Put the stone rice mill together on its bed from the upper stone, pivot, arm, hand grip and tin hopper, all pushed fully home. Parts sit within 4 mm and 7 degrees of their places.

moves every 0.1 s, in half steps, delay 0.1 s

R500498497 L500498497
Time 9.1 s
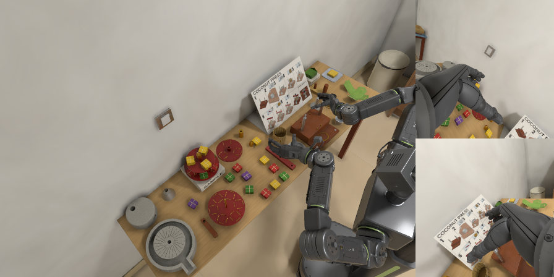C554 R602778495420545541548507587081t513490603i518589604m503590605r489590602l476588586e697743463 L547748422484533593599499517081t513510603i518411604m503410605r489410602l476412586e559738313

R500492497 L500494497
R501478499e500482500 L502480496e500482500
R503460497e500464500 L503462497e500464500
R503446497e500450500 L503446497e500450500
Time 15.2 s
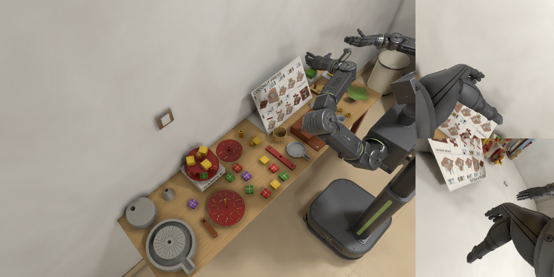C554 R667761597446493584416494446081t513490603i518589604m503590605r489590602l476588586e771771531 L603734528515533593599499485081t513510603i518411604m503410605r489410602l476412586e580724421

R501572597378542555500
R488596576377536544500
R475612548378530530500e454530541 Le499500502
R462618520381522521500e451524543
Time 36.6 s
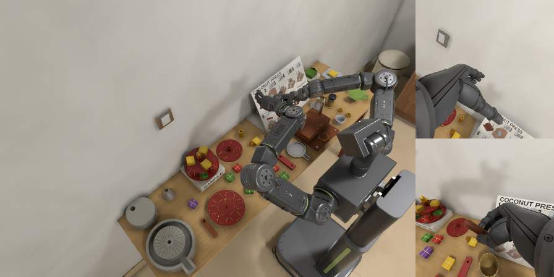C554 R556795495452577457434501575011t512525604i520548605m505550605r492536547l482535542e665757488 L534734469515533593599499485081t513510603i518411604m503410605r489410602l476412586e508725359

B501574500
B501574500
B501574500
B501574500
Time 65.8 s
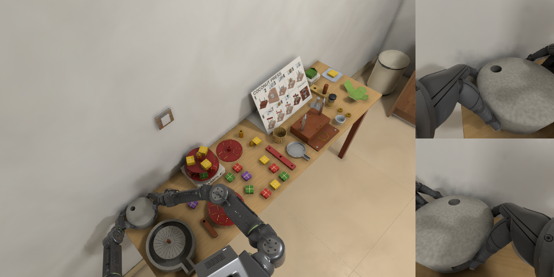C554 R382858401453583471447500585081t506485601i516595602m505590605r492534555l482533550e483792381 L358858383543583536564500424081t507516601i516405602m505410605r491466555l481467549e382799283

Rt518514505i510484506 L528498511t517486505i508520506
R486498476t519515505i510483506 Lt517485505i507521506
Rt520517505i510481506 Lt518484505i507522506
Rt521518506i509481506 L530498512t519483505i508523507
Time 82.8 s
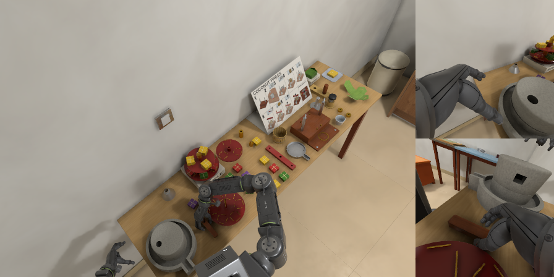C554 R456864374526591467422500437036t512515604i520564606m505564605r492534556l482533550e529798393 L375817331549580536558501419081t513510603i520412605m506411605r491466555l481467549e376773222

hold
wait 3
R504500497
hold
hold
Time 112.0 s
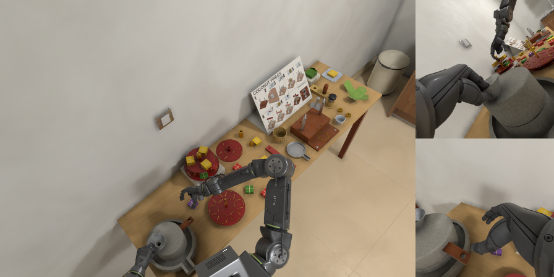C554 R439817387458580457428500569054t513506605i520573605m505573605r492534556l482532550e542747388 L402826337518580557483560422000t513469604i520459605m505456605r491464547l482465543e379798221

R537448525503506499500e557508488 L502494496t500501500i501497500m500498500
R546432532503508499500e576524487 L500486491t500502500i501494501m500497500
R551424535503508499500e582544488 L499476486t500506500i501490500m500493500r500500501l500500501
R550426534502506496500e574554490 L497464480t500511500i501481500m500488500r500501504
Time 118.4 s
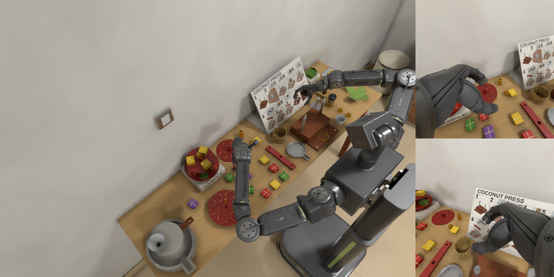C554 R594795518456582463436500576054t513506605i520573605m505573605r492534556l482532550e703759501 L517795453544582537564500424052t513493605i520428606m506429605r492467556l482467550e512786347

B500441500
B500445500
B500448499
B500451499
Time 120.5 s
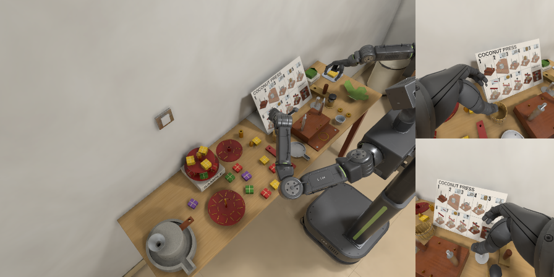C554 R637796554456582463436500577054t513506605i520573605m505573605r492534556l482532550e746759537 L560795489544582537564500423052t513493605i520428606m506429605r492467556l482467550e554786383

R513542523502510496500e504526505
R518560534502514496500e505542507
R525580547502520496500e508552506
R528592555503522495500
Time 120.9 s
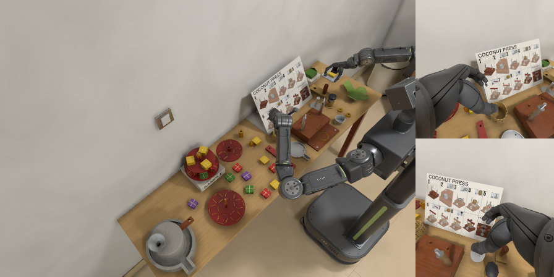C554 R640806560455583468442500582054t513506605i520573605m505573605r492534556l482532550e747765538 L560795489544582537564500423052t513493605i520428606m506429605r492467556l482467550e554786383

R530600559505524494500
R530602559505524494500
R532598560505526494500e494532508
R533592562504528493500
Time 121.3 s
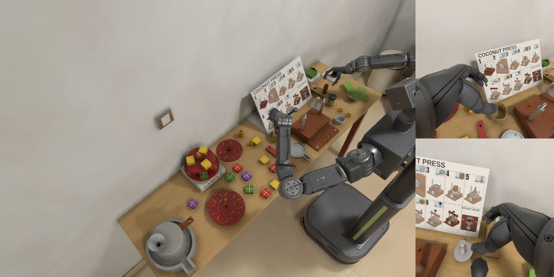C554 R645824571454585476455500589054t513506605i520573605m505573605r492534556l482532550e747771539 L560795489544582537564500423052t513493605i520428606m506429605r492467556l482467550e554786383

R533576562504528493500
R530560559504524493500
R523538548503520495500
R516522533503514495500
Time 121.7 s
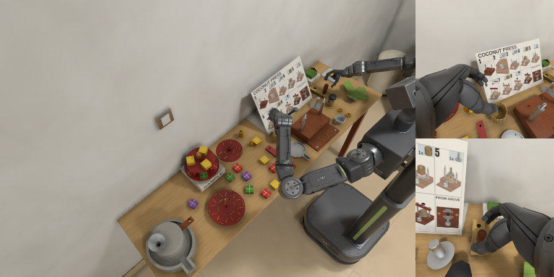C554 R650836582454588485469501595054t513506605i520573605m505573605r492534556l482532550e745775540 L560795489544582537564500423052t513493605i520428606m506429605r492467556l482467550e554786383

R510510519
R506502505501504498500
hold
R501498498
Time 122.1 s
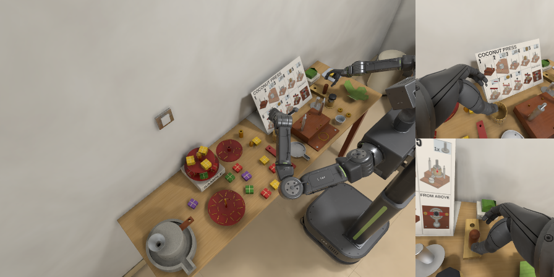C554 R652838585455588487473500596054t513506605i520573605m505573605r492534556l482532550e744775540 L560795489544582537564500423052t513493605i520428606m506429605r492467556l482467550e554786383

hold
hold
hold
R499498497
R499496497
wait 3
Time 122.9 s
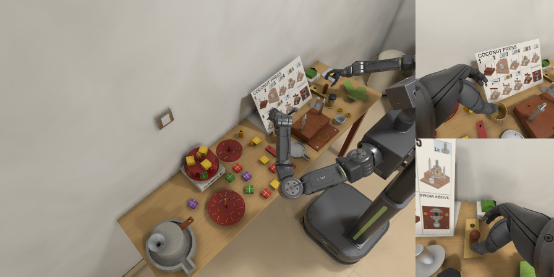C554 R651837585455588487473500596054t513506605i520573605m505573605r492534556l482532550e744775540 L560795489544582537564500423052t513493605i520428606m506429605r492467556l482467550e554786383

R499504497t500503500i500497500m500497500
R497512496t500505500i500494500m500495500
R496524495m500495500
R493534496t500504500i500495500m500495500
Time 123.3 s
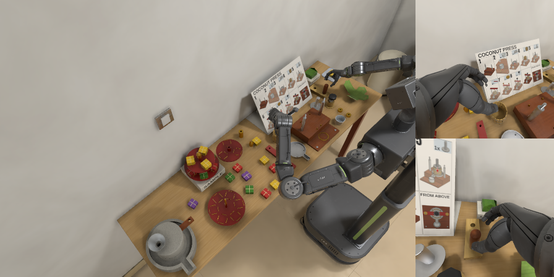C554 R651840584455588487473500596046t513510605i520568605m505568605r492534556l482532550e743776541 L560795489544582537564500423052t513493605i520428606m506429605r492467556l482467550e554786383

R491542495502500501500t500504500i500495500m500495500
R491544495t500504500i500495500m500495500
R491536495t500504500i500496500m500495500
R493526496t499504500i500496500m500495500
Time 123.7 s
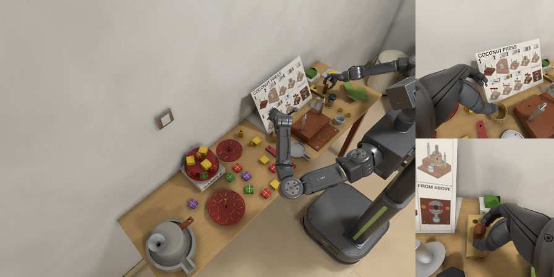C554 R649847584455588487473500596036t513514605i520562605m505562605r492534556l482532550e740779542 L560795489544582537564500423052t513493605i520428606m506429605r492467556l482467550e554786383

R497514496t499504500i500496500m500495500
R499506497t500504500i500496500m500495500
Rt500505500i500496500m500495500
R501500498t500505500i500496500m500494500
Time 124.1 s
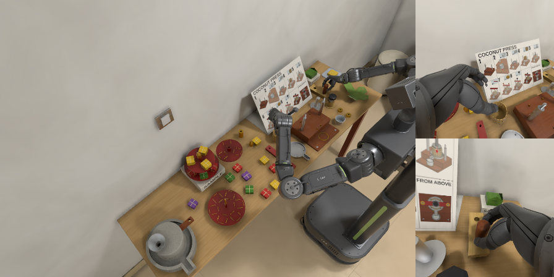C554 R648849584455588488473500596025t513519605i520557605m505556606r492534556l482532550e739780543 L560795489544582537564500423052t513493605i520428606m506429605r492467556l482467550e554786383

Rt500502500i500496500m500494500
Rt500500499i500496500m500500499
R501494498t500503499i501500500m500498499
R501488498t500510498i500499499m500496498r500500499l500500499
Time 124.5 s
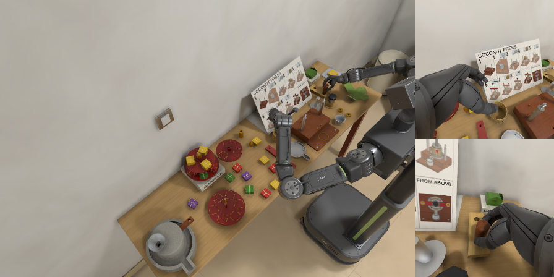C554 R648849584455588487473500596024t513518604i520554605m506555606r492534556l482532550e739780543 L560795489544582537564500423052t513493605i520428606m506429605r492467556l482467550e554786383

R501476498t501516497i499496499m499492498r500500497l500500498
R499466497t501518496i499493498m499491497l501500498e503480499 Le499498502
R500446496500498500500t501516496m499490496r500500497l501501498
R499428493500494500500i499492498m500490496l501501498
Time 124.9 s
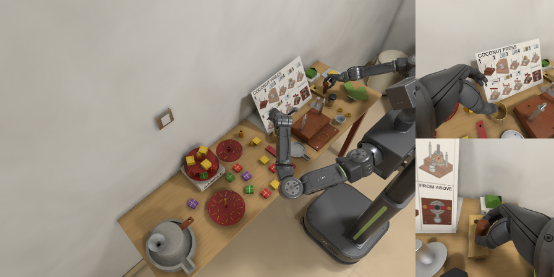C554 R648844584455588487473500596021t513521604i520555605m505554606r492534553l483533548e740777542 L560795489544582537564500423052t513493605i520428606m506429605r492467556l482467550e554786383

R498410487500490500500r500500498l500500498
R494396481500488500500r500500498l500500498
R489390469500484500500
R485390456500480500500r500500498l500500498
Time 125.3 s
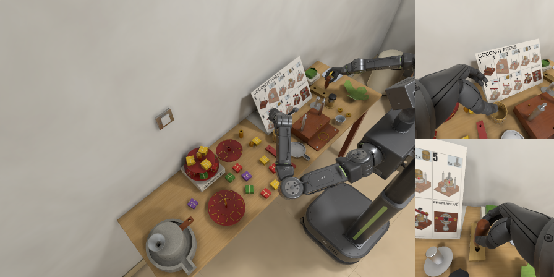C554 R647826581456588484466499594021t513521605i520554605m505554606r492534550l482533545e744772540 L560795489544582537564500423052t513493605i520428606m506429605r492467556l482467550e554786383

R479396442500476500500e509468491
R474402428498472499500e500468496
R470406419498470499500r500501499l500501499
R467410415500470500500
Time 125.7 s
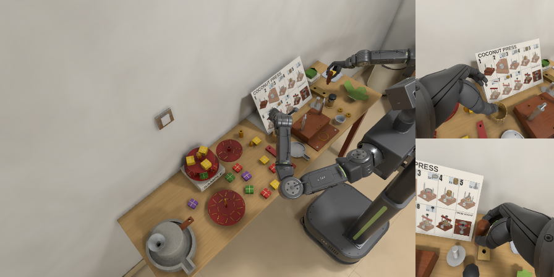C554 R643808569459588477451500587021t513521605i520554605m505554606r492534549l482533544e746767539 L560795489544582537564500423052t513493605i520428606m506429605r492467556l482467550e554786383

R469420421499472502500
R473430430499474502500r499501499l500501499
R480448447497480501500
R487464464500486500500
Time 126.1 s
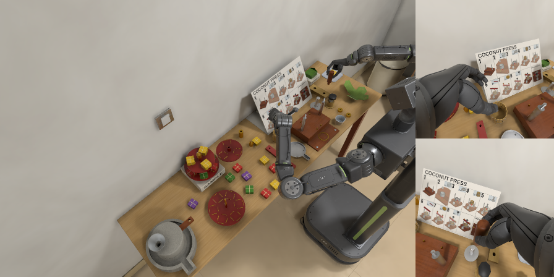C554 R638795556463588471438500579021t513521605i520554605m505554606r491535548l482535543e744763539 L560795489544582537564500423052t513493605i520428606m506429605r492467556l482467550e554786383

R494480481
hold
hold
hold
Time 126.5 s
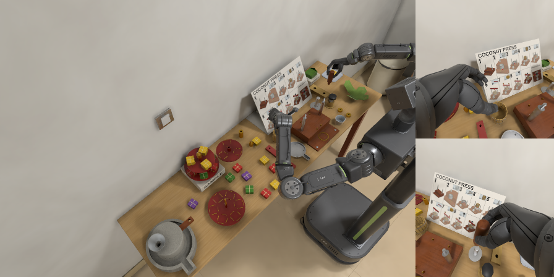C554 R637793554464588470436500577021t513521605i520554605m505554606r491535547l482535543e743762539 L560795489544582537564500423052t513493605i520428606m506429605r492467556l482467550e554786383

hold
B500503500
B500507500
R500498496 B500512500
B500518500
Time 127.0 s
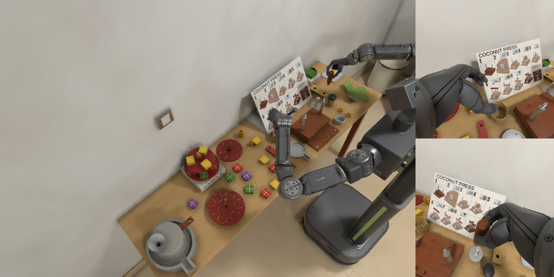C554 R635793552464588470436500577021t513521605i520554605m505554606r491535547l482535543e741762537 L558795488544582537564500423052t513493605i520428606m506429605r492467556l482467550e552786381

B500523500
B500528500
B500533501
B500537501
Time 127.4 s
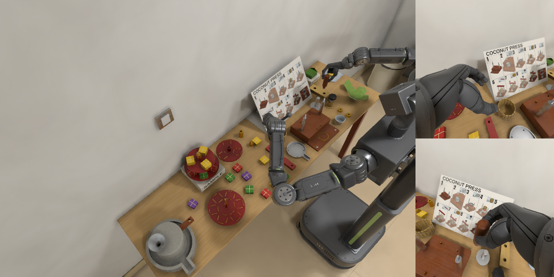C554 R626793544464588470436500577021t513521605i520554605m505554606r491535547l482535543e732762530 L549795480544582537564500423052t513493605i520428606m506429605r492467556l482467550e543786374

B500541500
B500545500
B500550500
B501553500
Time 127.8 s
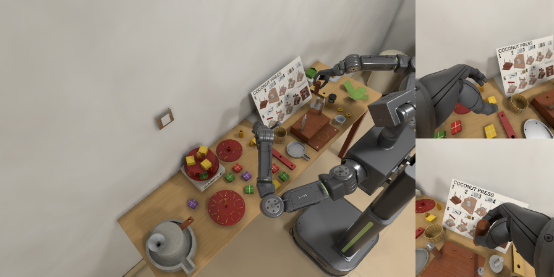C554 R611793532464588470436500577021t513521605i520554605m505554606r491535547l482535543e716762517 L534795467544582537564500423052t513493605i520428606m506429605r492467556l482467550e528786361

B501557500
B500560501
B500562501
B500565501
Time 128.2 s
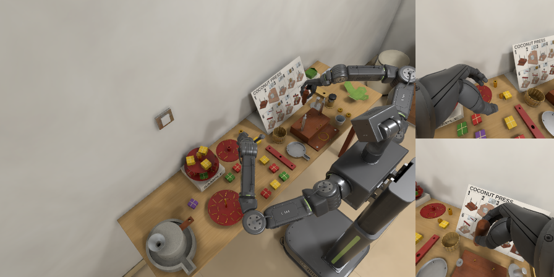C554 R590793515464588470436500576021t513521605i520554605m505554606r491535547l482535543e696762501 L513795450544582537564500423052t513493605i520428606m506429605r492467556l482467550e508786344

B500567500
B500569500
B500570501
B500572501
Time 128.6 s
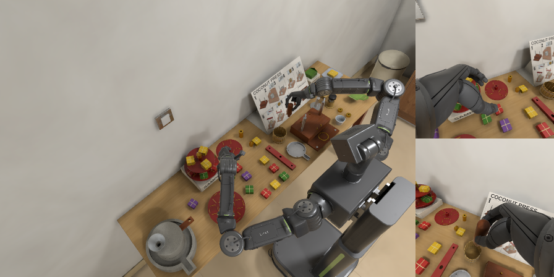C554 R567793495464588470435500576021t513521605i520554605m505554606r491535547l482535543e673762481 L490795430544582537564500424052t513493605i520428606m506429605r492467556l482467550e485786324

B500572500
B500573500
B501572501
B501572501
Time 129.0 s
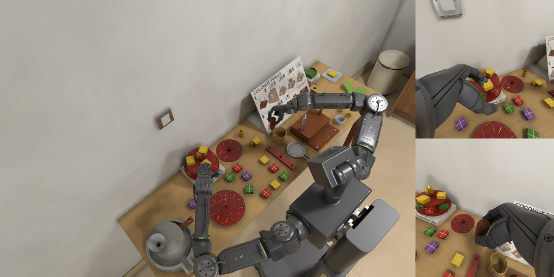C554 R542793474464588470435500576021t513521605i520554605m505554606r491535547l482535543e648762461 L465795409544582537565500424052t513493605i520428606m506429605r492467556l482467550e460786304

B500571500
B500570500
B500569501
B500567501
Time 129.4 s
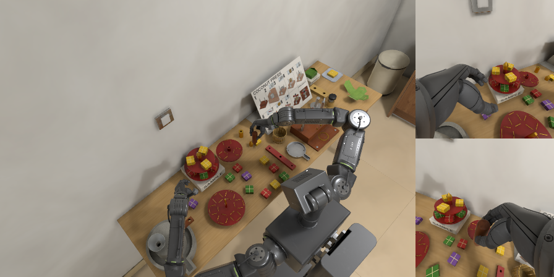C554 R518793454464588470435500576021t513521605i520554605m505554606r491535547l482535543e624762441 L441795389544582537565500424052t513493605i520428606m506429605r492467556l482467550e437786284

B500564500
B500562500
B500559500
Ri498492497m500491497r500501499 B500556501
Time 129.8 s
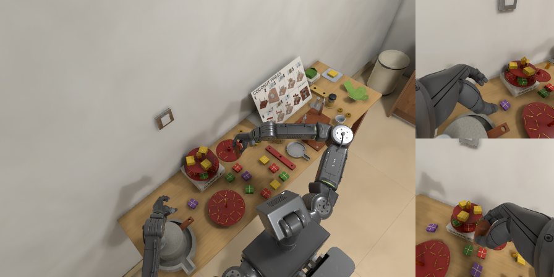C554 R497793437464588470435500576021t513521605i520554605m505554606r491535547l482535543e603762423 L420796371544582537565500424052t513493605i520428606m506429605r492467556l482467550e416786266

B500552501
B500549500
B501545500
B501540500
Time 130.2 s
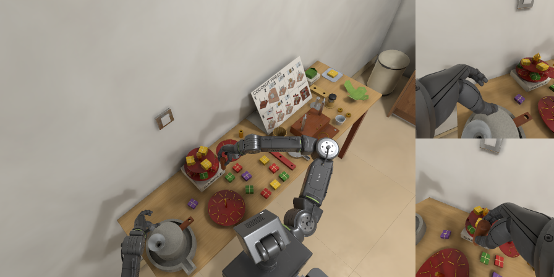C554 R480793422464588470435500576021t513521605i519554605m506554606r491536547l482535543e587762409 L404795357544582537565500424052t513493605i520428606m506429605r492467556l482467550e399786251

B500536500
B500531500
B500526501
B500521501
